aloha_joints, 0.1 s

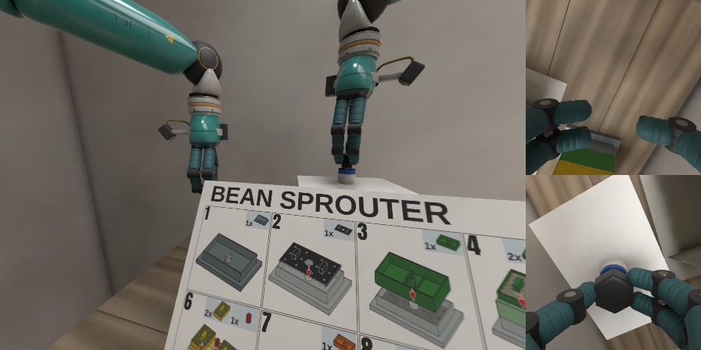R joints 131 50 -116 85 -53 72 77, 519 -133 290, 0 0 -100, -86 51 0, 23, tips 0 -20 145, 12 19 146, -12 20 146. L joints 110 48 -95 79 -72 78 59, 545 131 213, 0 0 -100, 99 14 0, 33, tips 0 26 129, 12 -24 131, -12 -24 131. Torso joints 470. Base. Camera 201 4 315, 98 5 -20, 5 -100 0
[1.912, 0.836, -1.654, 1.386, -1.260, 1.357, 1.026, 0.26, 0.000, 0.026, 0.129, 0.012, -0.024, 0.131, -0.012, -0.024, 0.131, 2.284, 0.867, -2.019, 1.476, -0.920, 1.259, 1.346, 0.18, 0.000, -0.020, 0.145, 0.012, 0.019, 0.146, -0.012, 0.020, 0.146, 0.470, 0.000, 0.000, 0.000]

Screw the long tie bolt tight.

[1.909, 0.835, -1.654, 1.384, -1.260, 1.356, 1.025, 0.26, 0.000, 0.026, 0.129, 0.012, -0.024, 0.130, -0.012, -0.024, 0.131, 2.329, 0.843, -2.096, 1.478, -0.861, 1.216, 1.807, 0.06, 0.000, 0.004, 0.134, 0.012, 0.002, 0.139, -0.012, 0.001, 0.139, 0.470, 0.000, 0.000, 0.000]
